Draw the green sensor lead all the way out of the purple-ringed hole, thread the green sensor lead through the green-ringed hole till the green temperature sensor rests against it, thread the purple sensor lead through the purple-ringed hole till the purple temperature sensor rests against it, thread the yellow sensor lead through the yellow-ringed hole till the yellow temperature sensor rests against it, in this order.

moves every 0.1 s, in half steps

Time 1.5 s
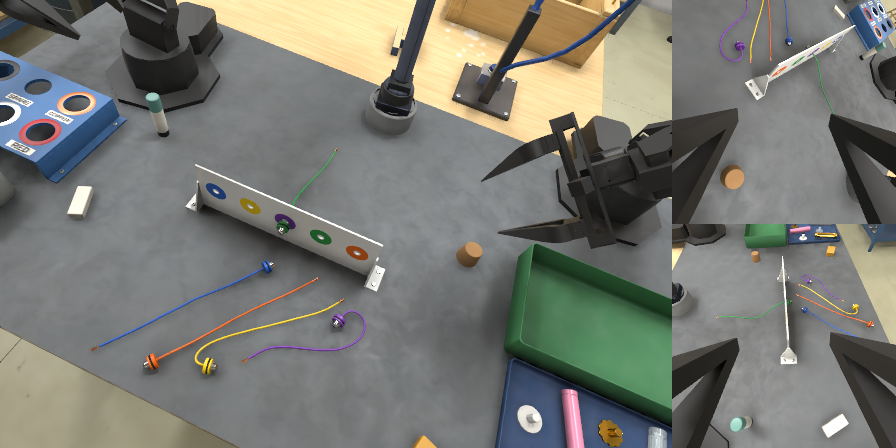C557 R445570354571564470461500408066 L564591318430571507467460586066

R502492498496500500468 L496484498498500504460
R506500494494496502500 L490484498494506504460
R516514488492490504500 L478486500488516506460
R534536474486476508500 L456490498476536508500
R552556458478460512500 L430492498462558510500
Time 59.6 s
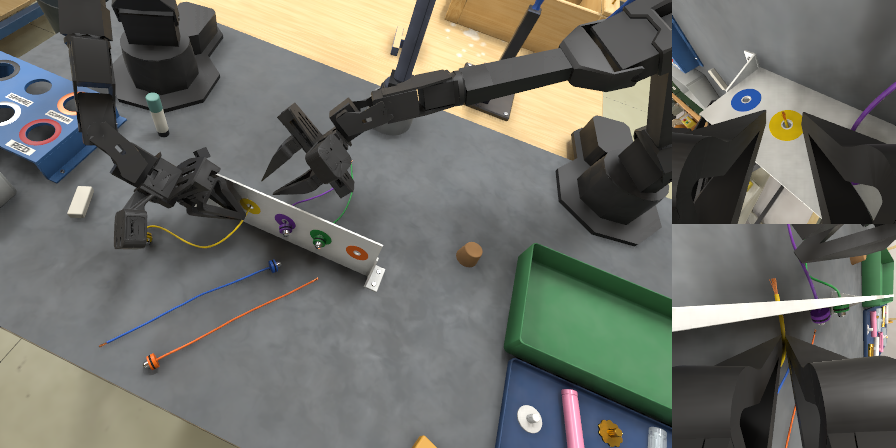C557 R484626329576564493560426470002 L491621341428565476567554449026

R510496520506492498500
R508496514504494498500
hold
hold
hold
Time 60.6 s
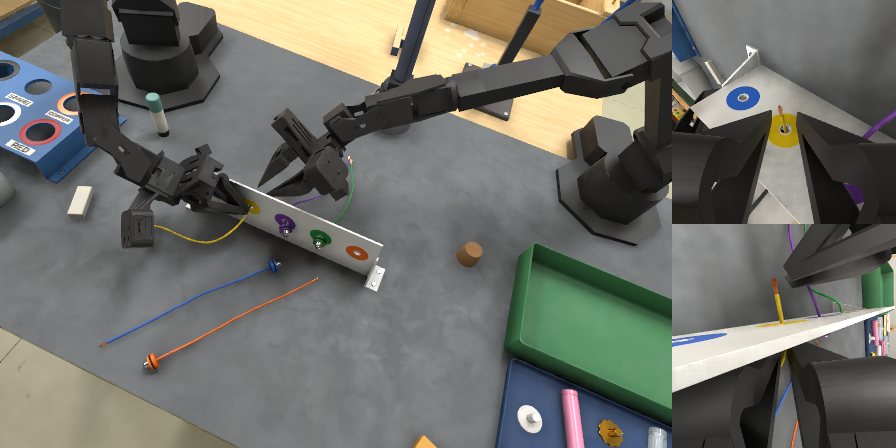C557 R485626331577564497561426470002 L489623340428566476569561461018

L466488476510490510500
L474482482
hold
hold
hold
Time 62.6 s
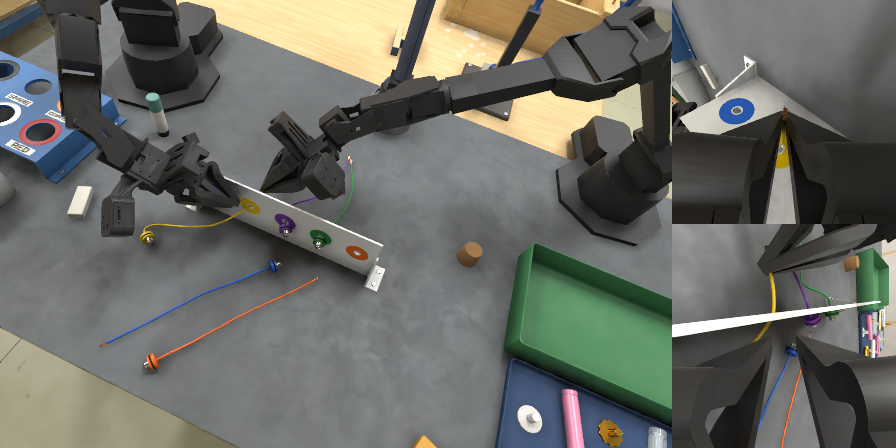C557 R480619331576565493560426470017 L490625345430568480570562465002

R422394528462536512500 L552374592520536480500
R428402542456542514500 L560356578530544474500
R434412546454544512500 L568346570540550474500
R446428538460538508500 L568338570546554478500
R458444528470530504500 L568338570546556482500
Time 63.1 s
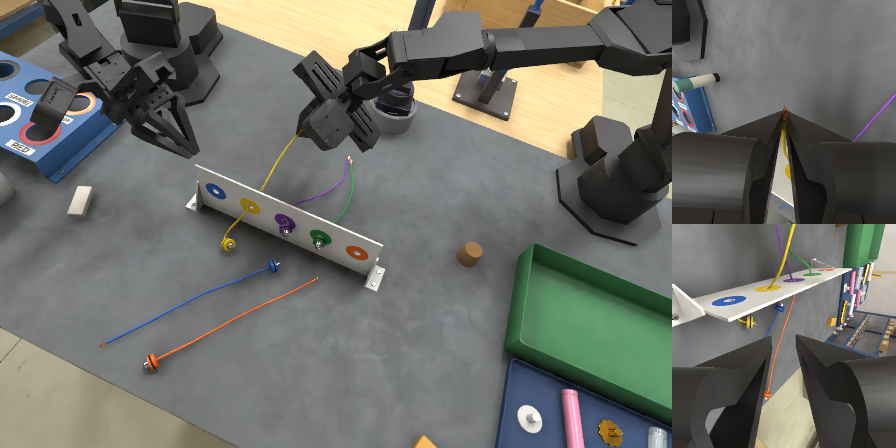C557 R467603338564564457560424475017 L503609361449584517570553452002

R472462516480520502500 L562346568542550488500
R484476508 L552358562534540494500
L542380554522528502500
L532408548512516506500
R496488498 L526448546
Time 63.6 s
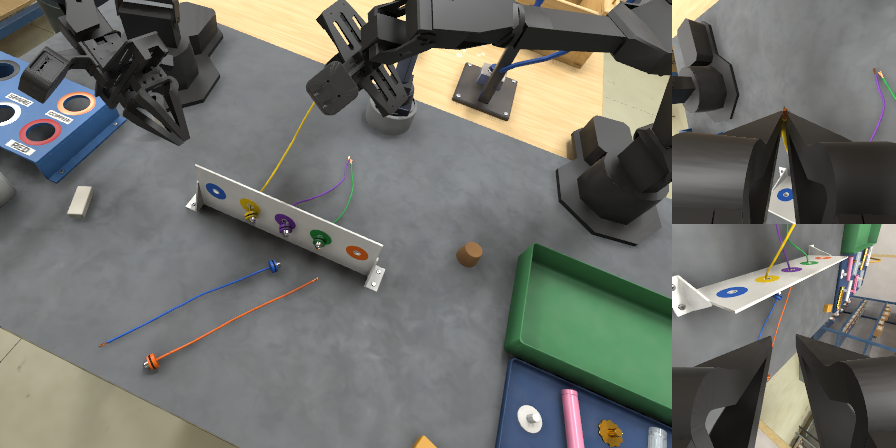C557 R464601340561562451559423476017 L512595371463583543565556448002

L528496552502506510500
L530540560
L528566558
L524582548502504508500
L518596538502502506500
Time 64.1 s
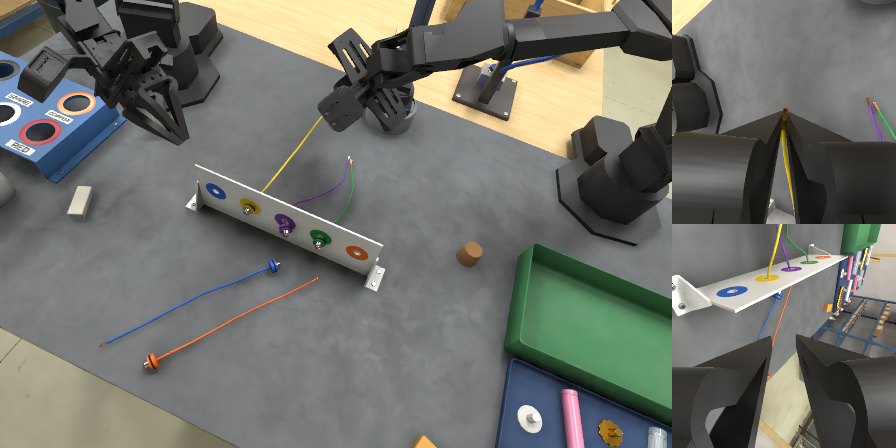C557 R464601340560562450559423476017 L518612380464582544563556446002

L510600526502502504500
L504600520
L502592516
L500564514
L496538506502500504500
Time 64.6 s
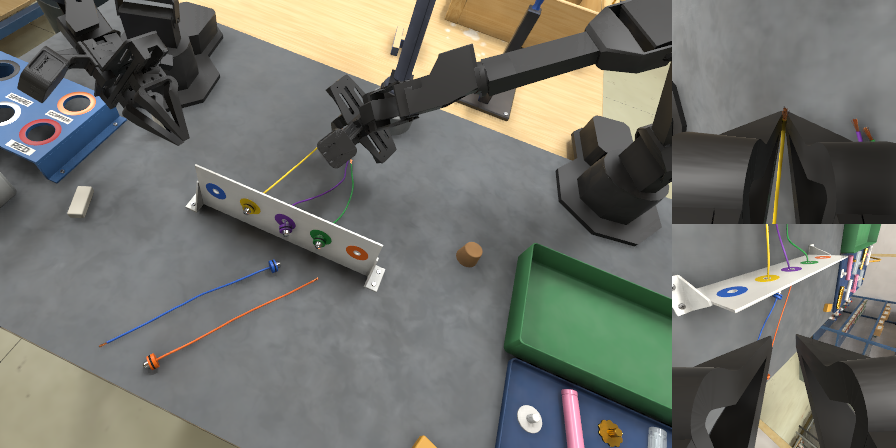C557 R464601340560562450559423476017 L519631382464582544563557446002

L488520496502498506500
L482512488
L480514482
L480508480
hold
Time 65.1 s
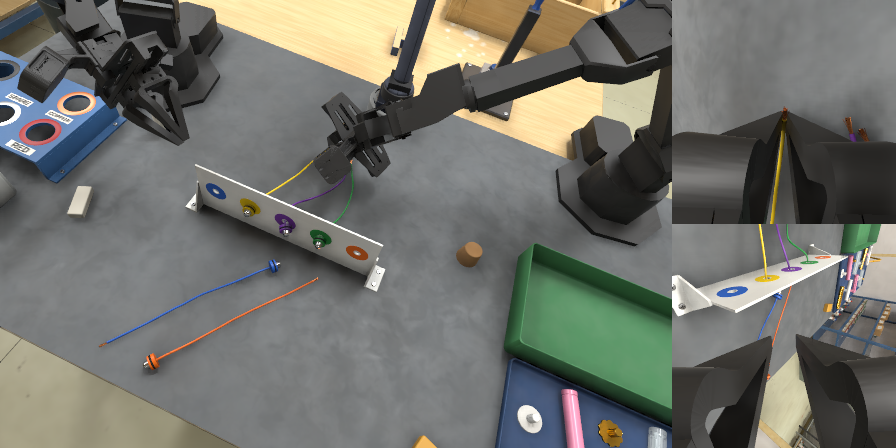C557 R464601340560562450559423476017 L518638380464582545563557447002

hold
hold
hold
hold
hold
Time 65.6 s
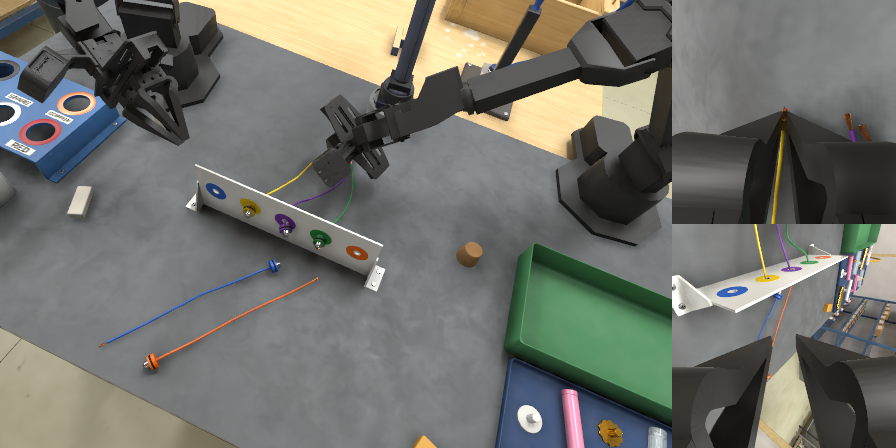C557 R464601340560562450559423476017 L518638380464582545563557447002

hold
hold
hold
hold
hold
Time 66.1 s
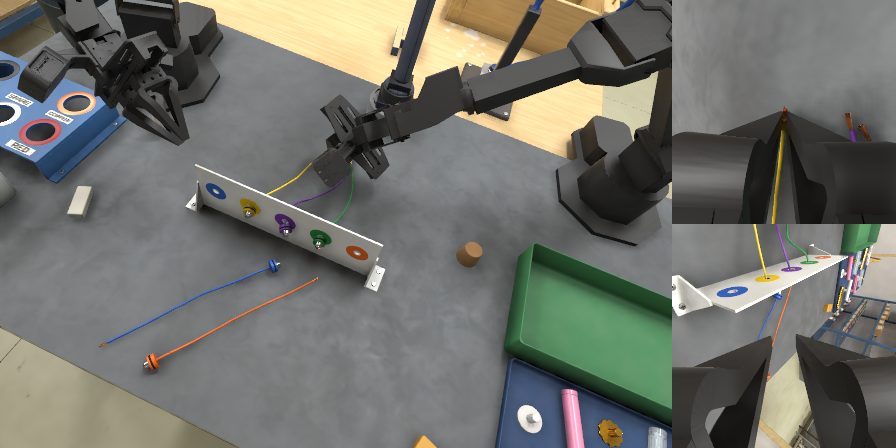C557 R464601340560562450559423476017 L518638380464582545563557447002

hold
hold
L486478496500500506516
hold
hold
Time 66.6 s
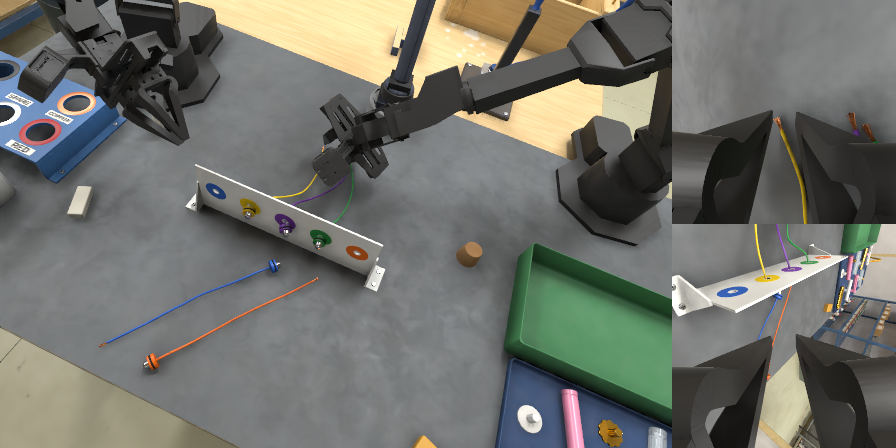C557 R464601340560562450559423476017 L517638380464582545563557447018

hold
L492474492
L498454486498498506500
L506430474498496508500
L520400458496490512500
